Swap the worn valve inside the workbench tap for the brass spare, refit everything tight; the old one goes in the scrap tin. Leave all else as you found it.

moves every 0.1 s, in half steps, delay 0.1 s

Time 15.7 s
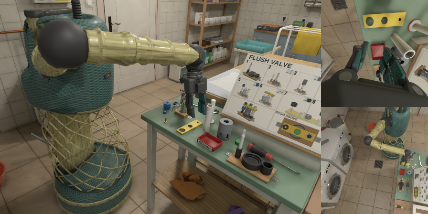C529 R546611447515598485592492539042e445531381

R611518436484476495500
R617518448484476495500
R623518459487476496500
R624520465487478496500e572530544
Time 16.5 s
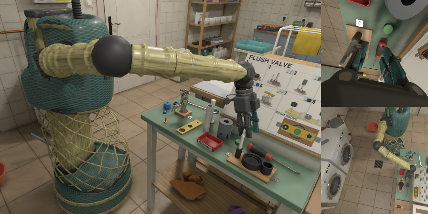C529 R596619426525594475575498566042e470541396

R561532486
R533526494495496496500
R515512499
hold
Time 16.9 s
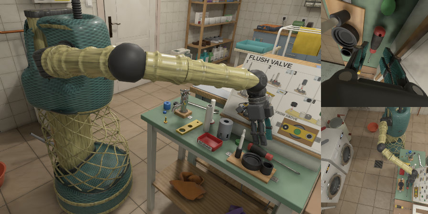C529 R607625423527593473572500570042e479547404

hold
hold
hold
R496506500
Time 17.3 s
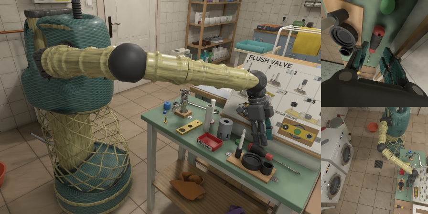C529 R608625424528592472571500570042e479548404

R494514501
R496528500
R498538501
R498542501
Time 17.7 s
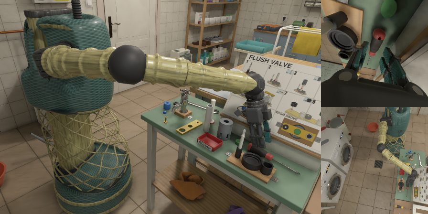C529 R607630424528592472571500570042e479549404

R498540501
R500532500
R500524500
hold
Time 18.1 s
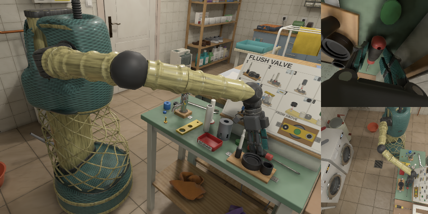C529 R607638423528592472571500570042e480553404

R499502503
hold
hold
R500500500500500500460
R500500500500500500460
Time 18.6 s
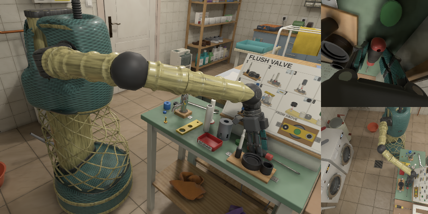C529 R606638424528592472571500570042e480554404

R500500500500500500460
hold
hold
hold
R501476502
